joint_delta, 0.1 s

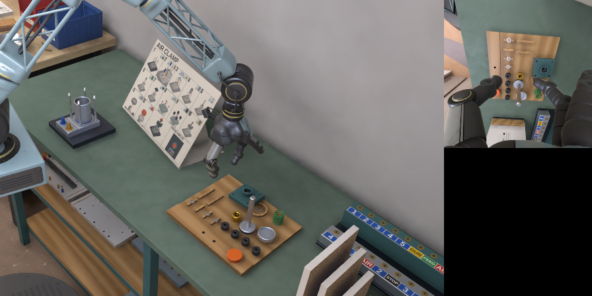R joints 15 31 -17 103 13 49 -53, 634 -281 202, -1 1 -100, 97 24 -1, 64, tips 0 -45 175, 30 123 159, 0 42 178, -30 125 157. Torso joints 567. Camera -98 -1224 1187, 48 63 -61, 84 -54 10

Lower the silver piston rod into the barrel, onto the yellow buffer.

R541537507442504516467500t500500500i500502498m500501500r500500500
